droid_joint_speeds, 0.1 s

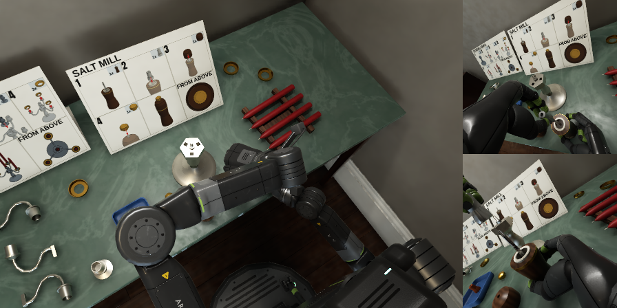R joints -5 10 -12 124 -151 41 -121, 437 -55 62, 32 88 -34, 94 -34 0, 38, tips 15 20 124, 23 72 125, 6 74 125, -10 43 56, -22 42 51. L joints 114 4 -96 102 77 -99 127, 433 -53 223, 5 -9 -99, -87 -50 0, 7, tips 15 -33 124, 25 -55 126, 7 -55 125, -10 -43 57, -22 -42 52. Torso joints 276. Base. Camera 170 187 1055, 33 -25 -91, -50 -86 6

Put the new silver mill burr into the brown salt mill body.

[0.00, 0.00, 0.00, 0.00, 0.00, 0.00, 0.00, 0.76, 0.000, 0.000, 0.000, 0.000, 0.000, 0.000, 0.000, 0.000, 0.000, 0.000, 0.000, 0.000, 0.000, 0.000, 0.000, -0.05, 0.00, -0.03, 0.03, -0.04, 0.01, 0.05, 1.00, 0.000, 0.000, 0.000, 0.000, 0.000, 0.000, 0.000, 0.000, 0.000, 0.000, 0.000, 0.000, 0.000, 0.000, 0.000, 0.000, 0.000, 0.000, 0.00]
